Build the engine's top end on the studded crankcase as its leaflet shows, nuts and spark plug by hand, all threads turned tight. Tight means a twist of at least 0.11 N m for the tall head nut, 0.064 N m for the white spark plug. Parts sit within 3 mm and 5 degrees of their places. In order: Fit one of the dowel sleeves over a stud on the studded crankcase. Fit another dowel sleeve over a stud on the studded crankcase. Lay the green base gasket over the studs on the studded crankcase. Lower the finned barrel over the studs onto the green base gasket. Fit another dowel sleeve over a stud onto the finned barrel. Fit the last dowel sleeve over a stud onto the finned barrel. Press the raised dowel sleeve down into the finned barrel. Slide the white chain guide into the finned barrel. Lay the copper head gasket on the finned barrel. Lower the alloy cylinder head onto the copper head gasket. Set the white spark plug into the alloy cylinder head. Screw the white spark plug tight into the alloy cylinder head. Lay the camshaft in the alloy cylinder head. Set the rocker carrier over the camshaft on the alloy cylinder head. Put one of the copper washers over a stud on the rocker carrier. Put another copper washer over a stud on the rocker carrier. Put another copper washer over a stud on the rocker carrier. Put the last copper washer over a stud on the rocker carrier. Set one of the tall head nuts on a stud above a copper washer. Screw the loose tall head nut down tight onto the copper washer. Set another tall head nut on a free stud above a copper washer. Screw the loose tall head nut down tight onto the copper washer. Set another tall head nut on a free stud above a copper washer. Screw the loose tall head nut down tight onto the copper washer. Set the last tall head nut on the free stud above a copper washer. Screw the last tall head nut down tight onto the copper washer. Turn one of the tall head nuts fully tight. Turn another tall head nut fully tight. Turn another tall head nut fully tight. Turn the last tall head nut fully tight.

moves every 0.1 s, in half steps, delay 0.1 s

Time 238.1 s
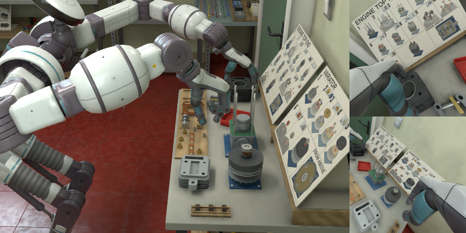C529 R525649519499600500596501529009t521538653i523579654m509554593e398623471 L572706695500600499400500504098t522498653i530380655m506381655e462637776

Lt501479501i499518501m500510500
Lt501470499i499523501m500514499
Lt501470499
Lt501469499m500513500
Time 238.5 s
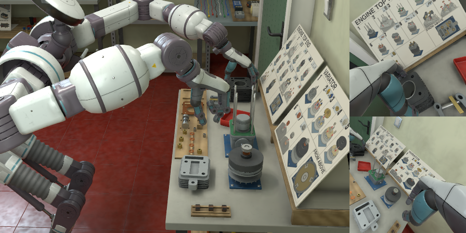C529 R525649519499600500596501529009t521538653i523579654m509554593e398623471 L572706695500600499400500504094t521497654i530383655m506382655e462637776

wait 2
L498484500
L498466498
L499440496
L500416490e499468494
L496390480e503456487
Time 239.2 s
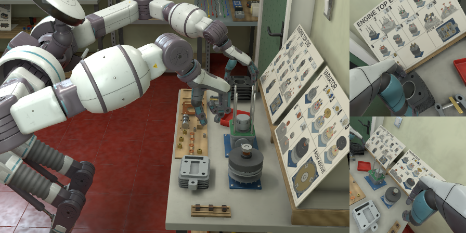C529 R526649519499600500596501529009t521538653i523579654m509554593e399623471 L572702695500600499400500504094t522497654i530383655m506383655e462636776

L493382467e507454482
L493384455e511450475
L493398446e518456468
L493402436e521452461
